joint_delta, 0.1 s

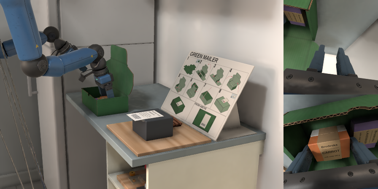R joints -28 6 91 -6 -85 28, 479 -30 890, 24 0 -97, -1 100 0, 88. L joints -7 -23 130 -5 -67 8, 429 190 999, 64 0 -77, 0 100 0, 30. Torso joints 798. Base. Camera -56 -1518 1350, 41 87 -27, 90 -43 0

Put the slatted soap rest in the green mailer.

R500502543500456495500 B500500500
